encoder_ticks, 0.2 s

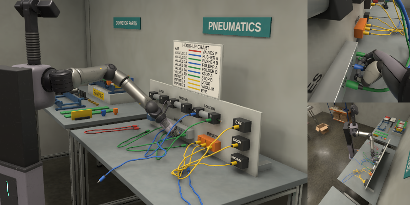R joints 97 10 -51 82 107 -10 34, 447 -591 901, 65 -28 -71, -60 -76 -25, 0, tips 8 31 90, 15 49 93, 6 38 53, -8 36 46. Torso joints 825. Base. Camera -1158 -1370 1488, 84 49 -23, 50 -86 1
3151,2161,1463,2985,3261,1939,2437,0,8,31,90,15,49,93,6,38,53,-8,36,46,825,0,0,2048

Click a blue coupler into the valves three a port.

3165,2186,1494,2949,3192,1967,2473,0,19,54,72,22,23,72,6,38,53,-8,35,48,826,0,0,2048
